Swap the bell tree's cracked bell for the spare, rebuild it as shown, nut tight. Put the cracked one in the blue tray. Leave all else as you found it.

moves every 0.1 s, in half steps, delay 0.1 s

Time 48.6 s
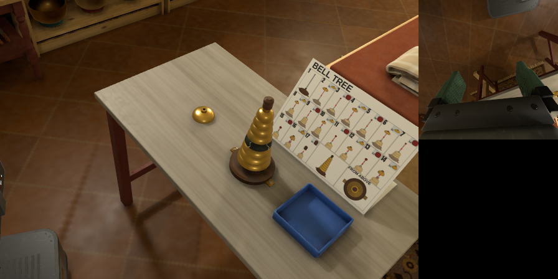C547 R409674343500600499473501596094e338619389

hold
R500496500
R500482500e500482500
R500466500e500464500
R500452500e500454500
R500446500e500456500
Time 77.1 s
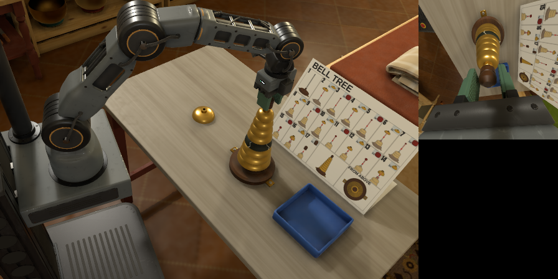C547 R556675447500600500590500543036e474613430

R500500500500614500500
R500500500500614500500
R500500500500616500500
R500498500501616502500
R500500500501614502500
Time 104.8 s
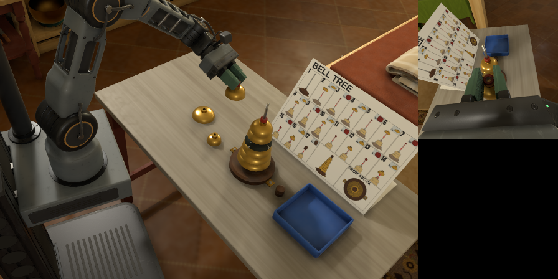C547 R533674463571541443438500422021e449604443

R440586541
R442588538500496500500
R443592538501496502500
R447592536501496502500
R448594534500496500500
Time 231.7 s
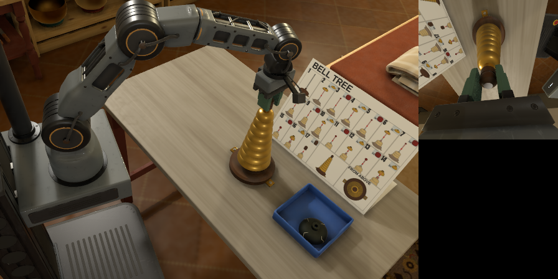C547 R556677448501600499411501455028e473613431

R501500502502616499500
R501500502502616499500
R501500502503616501500
R501500502502616499500
R500500500500500500500
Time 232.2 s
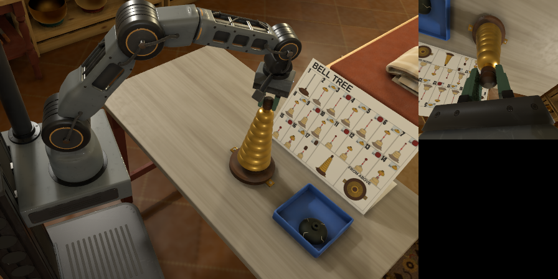C547 R555677448501600499415501553028e473613431

hold
hold
hold
hold
R500500500500504500500
R500500500500530500500
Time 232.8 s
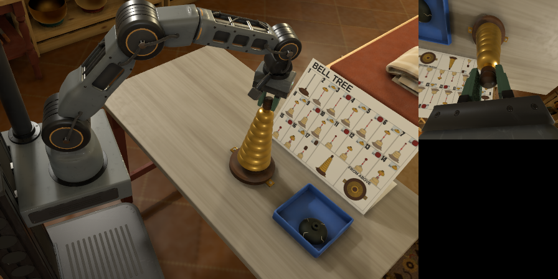C547 R555677448501600499411501545028e473613430

R500500500500558500500
R500500500500570500500
R500500500500566500500
R499500498500556500500
R497500499500546500500
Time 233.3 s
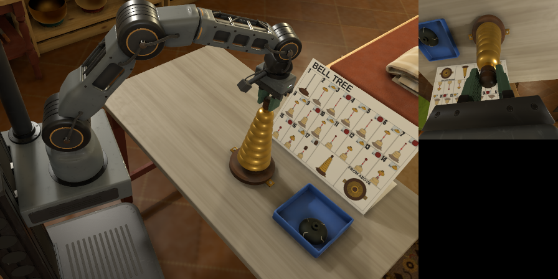C547 R556677448501600499441501581028e473613431

R500500500500530500500
hold
hold
R500500500502502499510
hold
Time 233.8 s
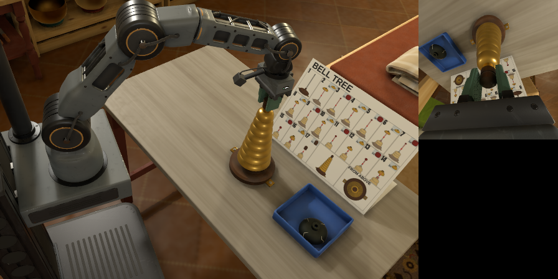C547 R556677448501600499454501589028e473613431

hold
hold
hold
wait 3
R498500501
hold
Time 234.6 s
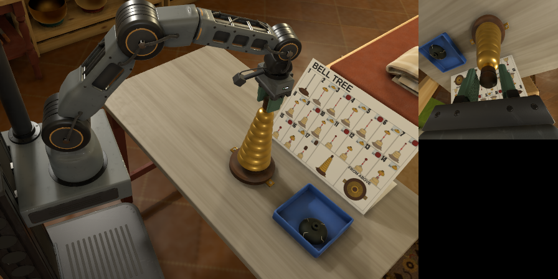C547 R555677448501600500455501589038e473613430

hold
hold
R500486500501502502522
R498470501
R493452498501500502500
R486438497
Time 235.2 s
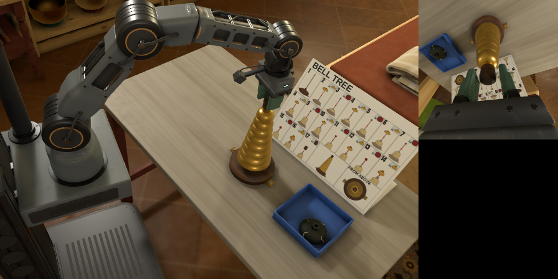C547 R555673448501600500456500590048e472612430

R470428494
R454428489
R442442487
R440460486
R452478490
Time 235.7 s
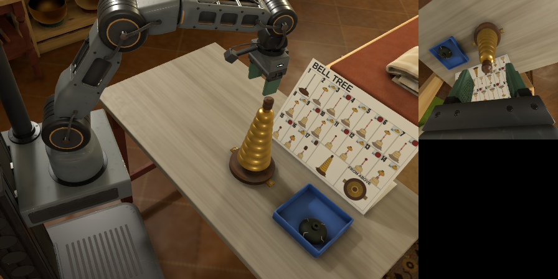C547 R545656445501600500455500589060e460605428

R463488492
R482496496
hold
hold
hold
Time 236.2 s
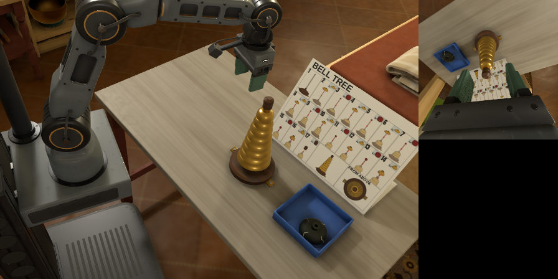C547 R538654444500600500455500589060e455603427

hold
hold
hold
hold
hold
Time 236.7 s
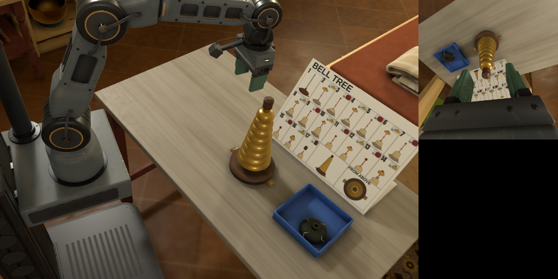C547 R538654444500600500455500589060e456603427

hold
hold
hold
hold
hold
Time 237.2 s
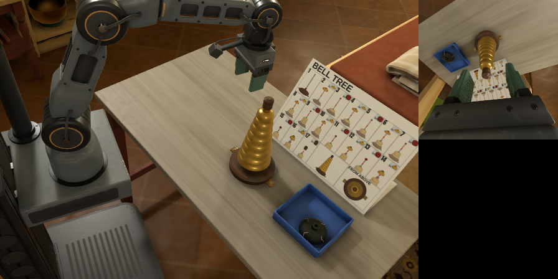C547 R538654444500600500455500589060e456603427

done
